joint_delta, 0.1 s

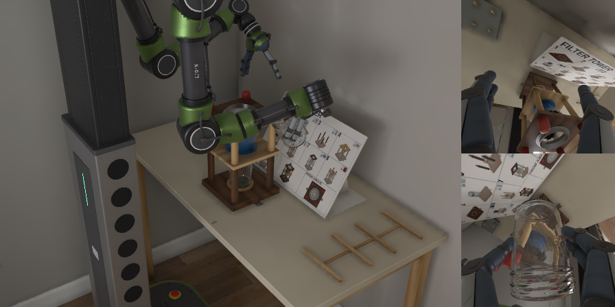R joints 16 -6 111 59 -88 131, 446 -168 305, -4 46 -89, -68 -67 -31, 71, tips 0 -43 145, 12 44 146, -12 45 146. L joints 4 13 102 48 -95 118, 561 147 345, 5 -16 -99, 31 -94 17, 126, tips 0 75 145, 12 -74 147, -12 -74 147. Torso joints 824. Base. Camera -596 -1386 1170, 48 71 -52, 83 -56 0

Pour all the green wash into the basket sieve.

R556469424501495477485t500533492i500471495m500471495 L500500499500500500500t500500500i500500500m500500500
